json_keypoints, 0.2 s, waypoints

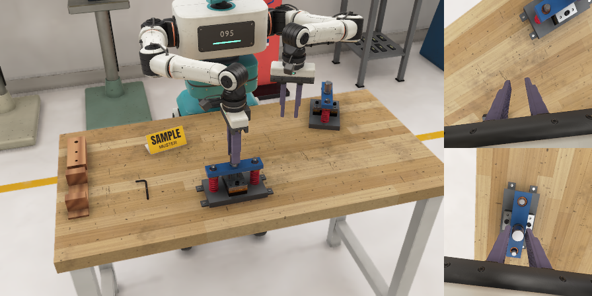R 592 -90 140, 0 0 -100, -100 -1 0, 33. L 480 120 186, 0 0 -100, -37 -93 0, 31. Base. Camera 1651 -368 976, -78 18 -59, 23 97 -1
{"right": {"points": [591.7, -90.7, 260.2, 618.1, -89.9, 140.2, 565.4, -90.7, 140.2]}, "left": {"points": [480.3, 119.5, 306.3, 470.8, 96.2, 186.2, 489.6, 143.3, 186.3]}, "base": [0.0, 0.0, 0.000]}

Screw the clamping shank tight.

{"right": {"points": [592.0, -90.6, 260.3, 615.1, -77.7, 140.3, 568.6, -102.7, 140.3]}, "base": [0.1, 0.0, 0.000]}
